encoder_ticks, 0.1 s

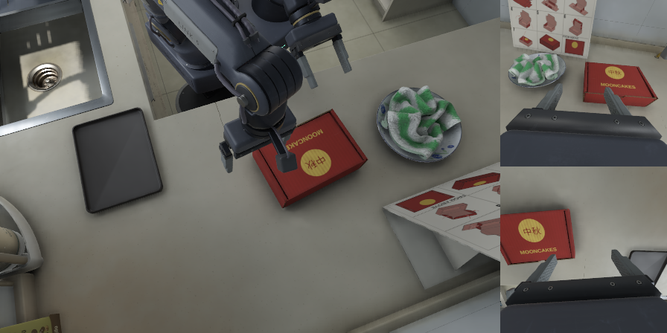R joints -5 19 -5 81 -23 81 16, 476 -292 172, -1 -6 -100, -18 -98 6, 106. L joints -90 34 -44 133 59 -31 -29, 419 -26 130, 88 -17 -44, -19 -98 0, 80. Torso joints 394. Base. Camera 659 -453 748, -27 22 -94, 63 78 0
1986,2267,1996,2975,1792,2971,2226,106,1024,2434,1543,3557,2724,1693,1722,80,394,0,0,2048

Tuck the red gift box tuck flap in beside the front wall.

done
